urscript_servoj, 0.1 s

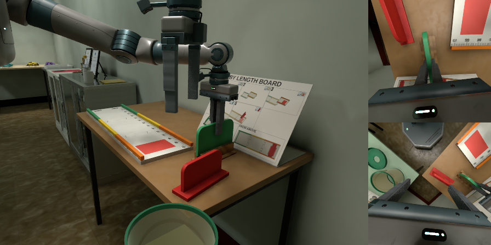R joints 88 59 -90 131 -92 90 -58, 457 -279 269, 0 0 -100, 76 65 0, 128. L joints 66 -9 -71 49 57 -90 66, 684 -111 102, 0 0 -100, -22 98 0, 12. Torso joints 826. Base. Camera 204 -731 383, 47 83 -31, 87 -49 1
servoj([1.5387, 1.0218, -1.5684, 2.2918, -1.6022, 1.5675, -1.0144]) # right
rq_move(0) # right
servoj([1.1481, -0.1505, -1.2334, 0.8588, 0.9925, -1.5769, 1.1564]) # left
rq_move(232) # left
set_torso([0.826])
set_base([0.000, 0.000, 0.0000])

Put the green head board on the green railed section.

servoj([1.1728, -0.1432, -1.2161, 0.8948, 1.0040, -1.6199, 1.1734]) # left
rq_move(254) # left
set_base([0.000, 0.000, 0.0001])
